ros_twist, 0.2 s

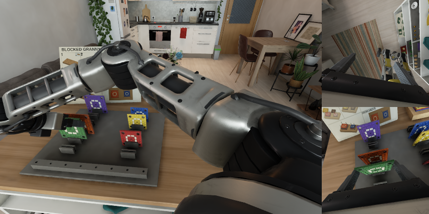R 593 -196 108, 37 -60 -71, -86 -52 0, 97. L 290 330 241, 0 0 -100, 0 -100 0, 110. Base. Head -53 34. Camera 93 -71 447, 49 -66 -56, -80 -60 0

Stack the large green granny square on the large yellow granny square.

right_twist: {linear: {x: -0.004, y: -0.014, z: 0.207}, angular: {x: 0.02, y: -0.07, z: -0.06}}
right_gripper: {position: 0.087}
left_twist: {linear: {x: 0.000, y: 0.000, z: 0.000}, angular: {x: 0.00, y: 0.00, z: 0.00}}
left_gripper: {position: 0.110}
cmd_vel: {linear: {x: 0.000, y: 0.000}, angular: {z: 0.00}}
head: {pan: 0.00, tilt: 0.00}
